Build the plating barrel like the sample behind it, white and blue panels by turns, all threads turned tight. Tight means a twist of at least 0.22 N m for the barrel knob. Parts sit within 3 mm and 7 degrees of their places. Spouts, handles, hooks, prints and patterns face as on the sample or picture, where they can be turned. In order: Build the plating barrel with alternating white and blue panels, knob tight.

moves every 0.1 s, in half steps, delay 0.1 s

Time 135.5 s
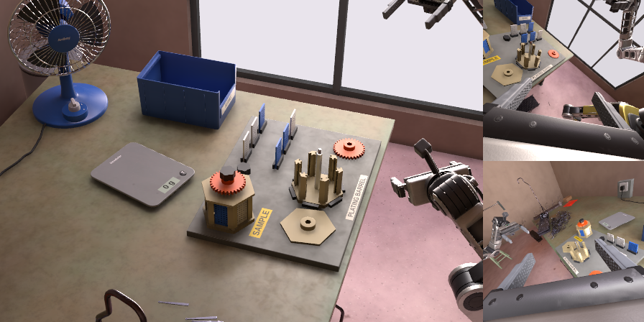C539 R589734666436527428430516569110e673772695 L584757552496550587596479516110e633772471

hold
B505500501
B517500503
B533500506
B546500508
B554501509
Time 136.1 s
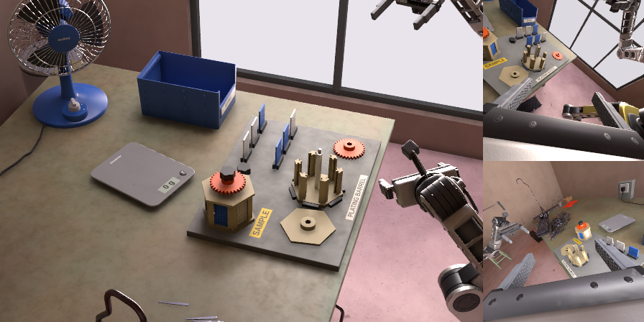C539 R579734664437527428429516568110e665772694 L575757550495550587596479517110e628772469

B555501509
B550500509
B540500507
B525500505
hold
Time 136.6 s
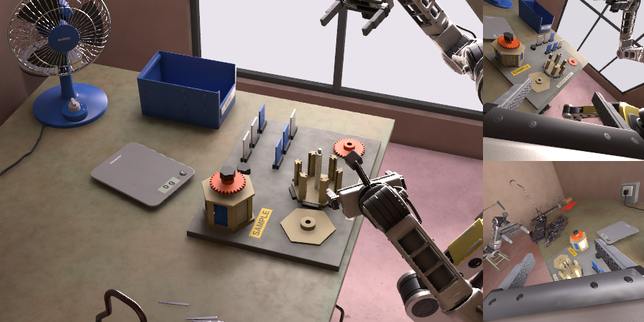C539 R550734658439527426427516566110e634772691 L550757544493550587596479520110e604772465

hold
hold
hold
hold
hold
R492518501504498500460
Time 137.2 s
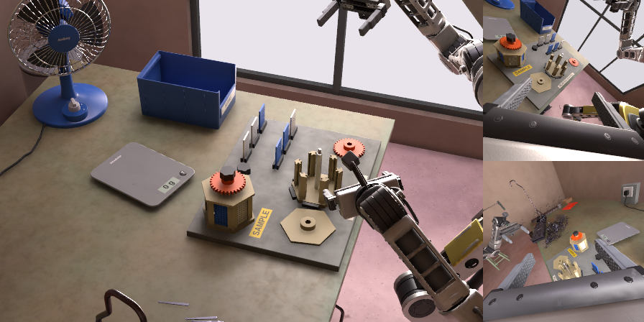C539 R550734658439527425427516566110e632772691 L550757544492550587596479520110e603772464

R481540501510496503460
R469566503516492502460
R461586504522490502460
R455600505527488502468
R453604505529488502500
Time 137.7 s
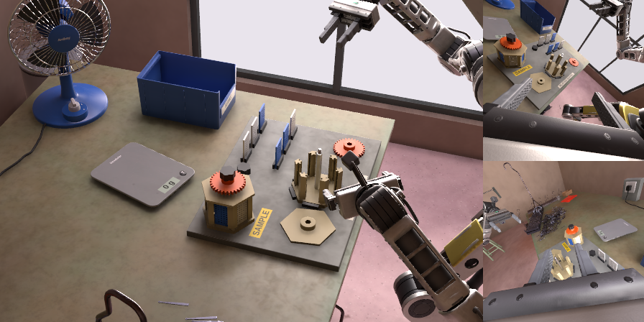C539 R544747658443534426423508563030e631773690 L549757544492550586596479521110e603772464

R452606508529488502500
R452606510530486501500
R454604514533486496500e470464518
R457600517534484493500
R465588520532484490500
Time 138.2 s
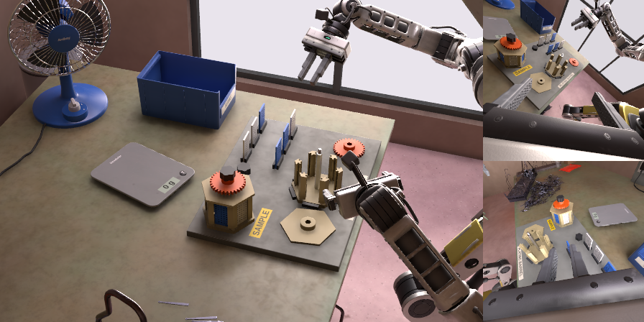C539 R531776660452554431415492553023e626768693 L549757544492550586596479521110e603772464

R475574523530486484500
R487554527529488480500
R495538530525488477500
R499532530524490478500
R500532528522490479500
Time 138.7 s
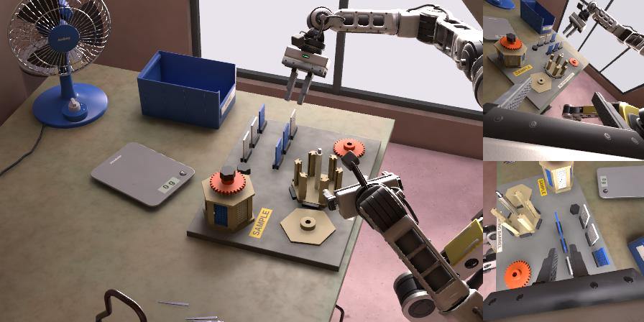C539 R525793667471577443408493538023e613754696 L549757544492550586596479521110e603772464

R500530517517492483500
R498526507512496491500
R500518500506498498500
hold
hold
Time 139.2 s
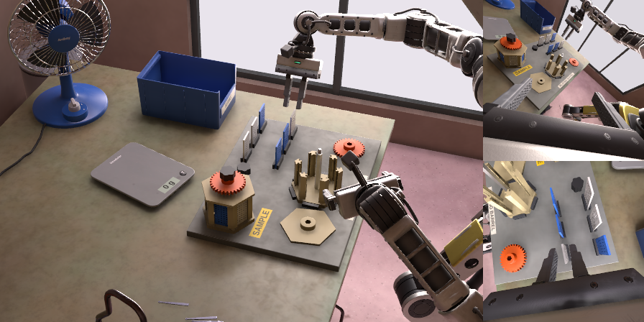C539 R525800671484587453405500532023e606757694 L549757544492550586596479521110e603772464

hold
R501516502
R503530501499500498500
R502536499
R502528499
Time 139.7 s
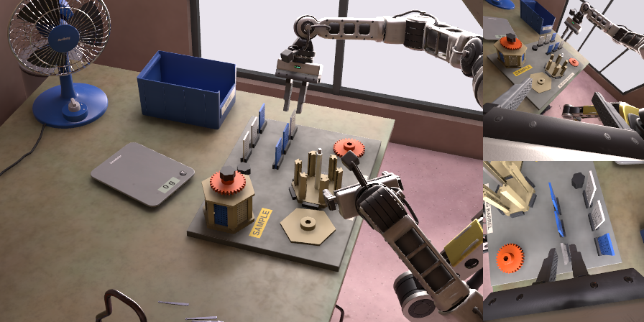C539 R525805671484587452405500532023e606758693 L549757544492550587596479520110e603772464

R502516499
hold
hold
hold
R500500500502500499477
hold
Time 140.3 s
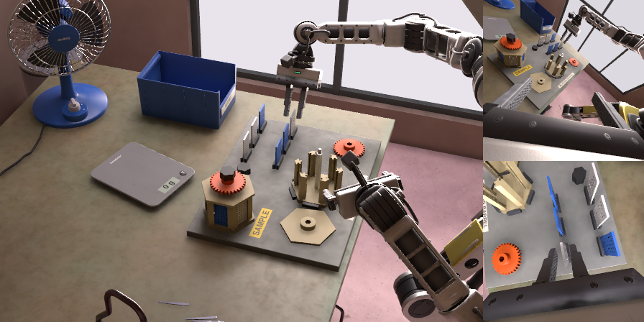C539 R526808671484587452405500532023e606759693 L549757544492550587596479520110e603772464

R500500500500500500500
hold
R500490500
R500474500
R499450498500502500500
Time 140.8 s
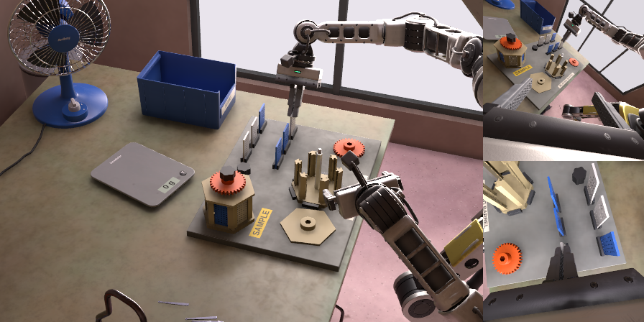C539 R526806671485587453405501532003e606759693 L549757544492550587596479520110e603772464

R502430493500506500500
R505416481500512500500
R510410464500514500500
R515418445500516500500
R520428430498518501500
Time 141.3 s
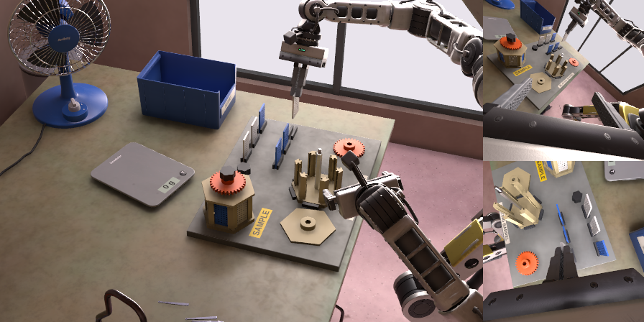C539 R527786665480587455408500540003e608750696 L549757544492550587596479520110e603772464

R526442417498518501500
R527454410498518501500
R528466406500516500500
R529474403499516498500
R528480401497516499500
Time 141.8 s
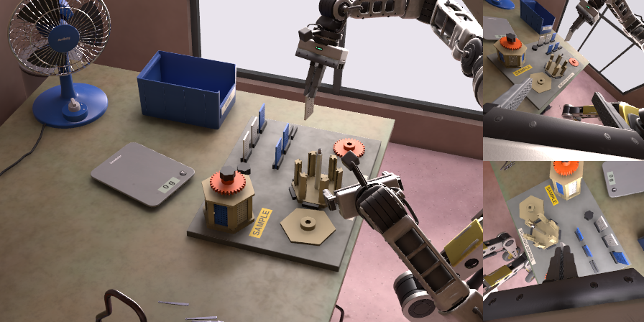C539 R534773642473587459416499554003e612741698 L549757544492550587596479520110e602772464

R530482400498516501500
R530486400500518500500
R530492400500518500500
R528508407498518501500
R525532420498518501500
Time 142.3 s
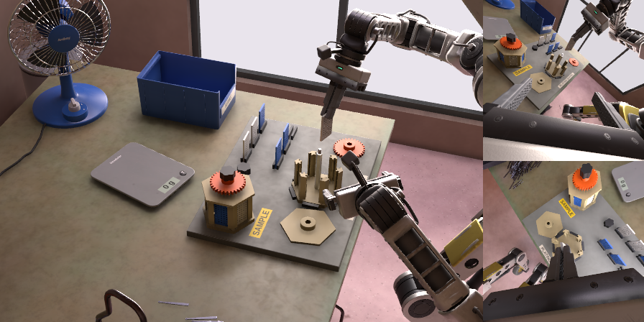C539 R542770615466587463425499567003e597755690 L549757544492550586596479521110e602772464

R517550444499516498500
R507560474499512498500
R502556495
R501542502500504500500
R501526502
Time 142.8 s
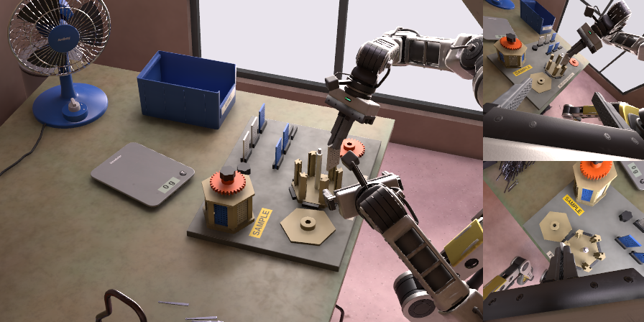C539 R545783606463587467433500574003e592764684 L549757544492550586596479520110e602772464

hold
hold
hold
hold
R500508500
R500520500
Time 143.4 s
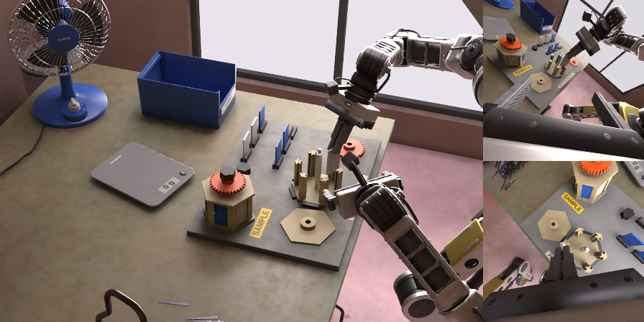C539 R545785606463587467434500575003e593765685 L549757544492550587596479520110e603772464

R500528500
R500532500
R500544500
R500556500
R500558500
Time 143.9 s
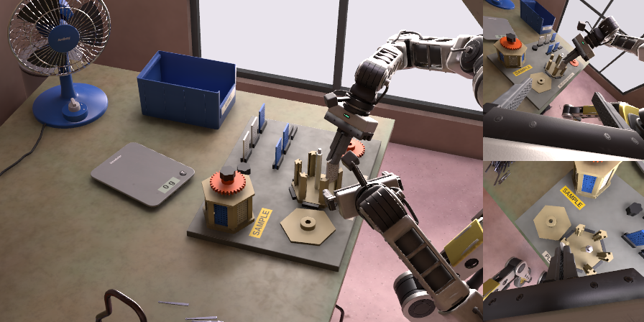C539 R545795606463587467434500575003e596767685 L549757544492550587596479520110e603772464

R500552500
R500538500
R500524500
R500512500
hold
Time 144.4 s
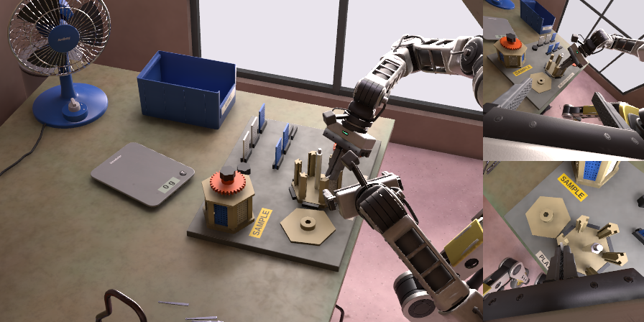C539 R545805606463587467434500575003e600770686 L549757544492550587596479520110e603772464

R500502500
hold
R500502500500500500520
hold
hold
hold
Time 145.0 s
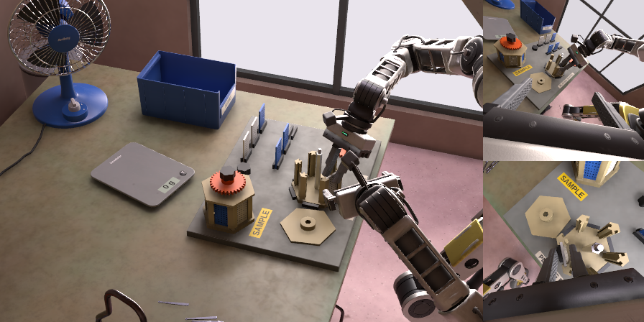C539 R545805606463587467434500575023e600770686 L549757544492550587596479520110e603772464

R500496500
R500482500
R498464501500498500500
R497440503500492500500
R493422509500486500500
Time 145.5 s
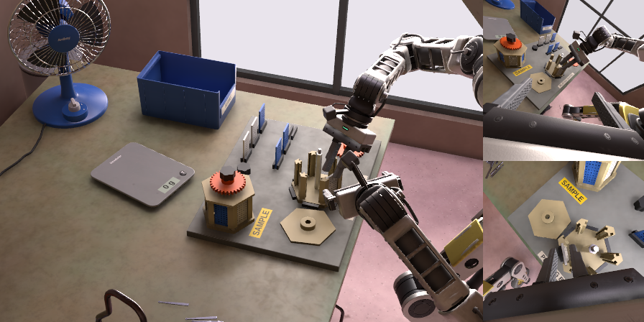C539 R545800606463587467433500574023e599769686 L549757544492550587596479520110e603772464

R479416523500480500500
R464424540500476500500
R450452558500472500500
R440484571500472500500
R435512575500476500500
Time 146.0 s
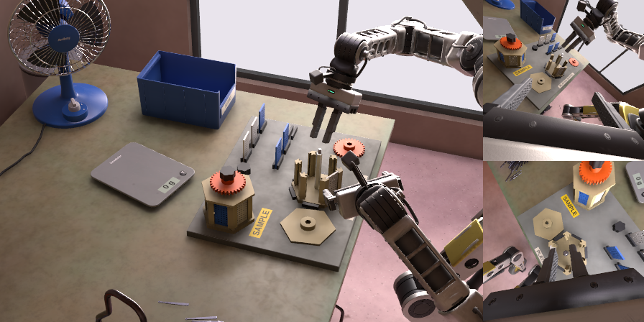C539 R536783616471587460419500558023e597759689 L549757544492550587596479520110e603772464

R434526573500478500500
R436536572500478500500
R438542571501478502500
R449554561501478502500
R460566546500480500500
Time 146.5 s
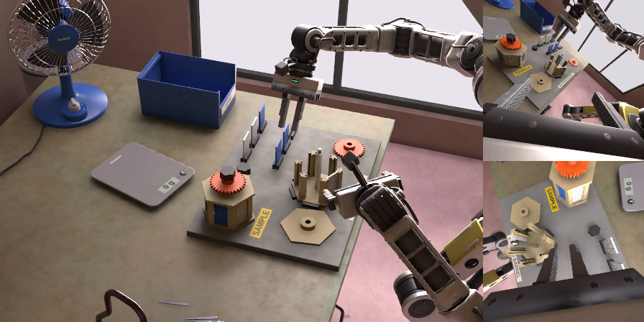C539 R519791636480587454409500540023e595760688 L549757544492550586596479521110e603772464

R478568526500486500500
R493562509503492501500
R501548502
R502532499
R500516500
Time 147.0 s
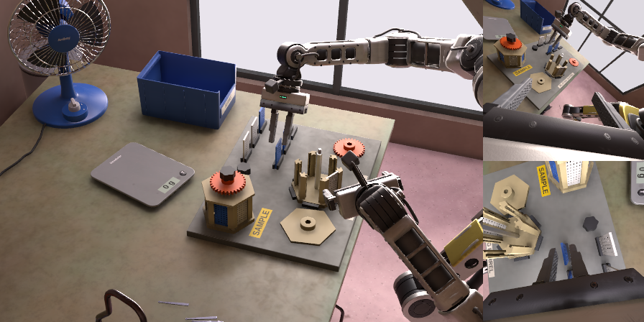C539 R515806640484587453405500532023e593765684 L549757544492550586596479521110e603772464

R500506500500500500500
hold
hold
R500500500500500500477
hold
hold
